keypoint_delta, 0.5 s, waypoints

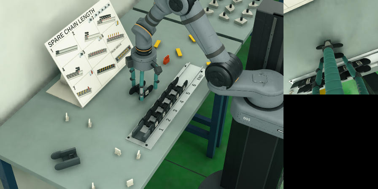R 5 1246 1414, 0 100 0, 15 0 99, 90. Base. Camera 1272, 0 67 74, 100 0 0

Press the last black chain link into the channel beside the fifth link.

R500500500503499523496499476
